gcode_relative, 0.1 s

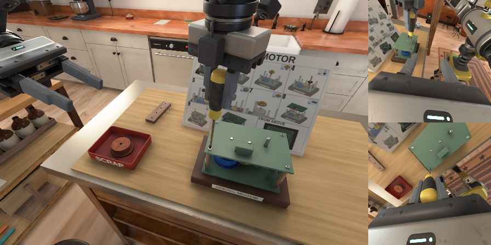R 403 52 285, 4 -2 -100, -44 -90 -1, 29. L 302 266 314, -1 -94 -35, -100 1 0, 59. Base. Head 18 41. Camera 120 26 462, 72 24 -66, 31 -95 0

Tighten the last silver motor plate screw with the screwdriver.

T1 G91 G1 X-0.6 Y0.0 Z-0.1 A0.1 B-0.1 C-12.9 S18.9
